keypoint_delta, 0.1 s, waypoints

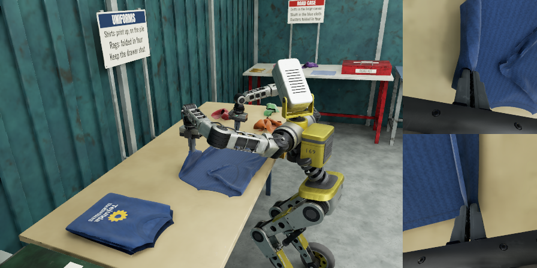R 187 756 1920, -10 99 5, -88 -11 46, 4. L -81 680 1493, 0 100 -1, 89 0 -46, 3. Base. Camera 1620, -2 37 93, 100 5 0

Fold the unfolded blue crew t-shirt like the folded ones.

R518498491484498508492497503 L540486479496500502504500498 B500500500
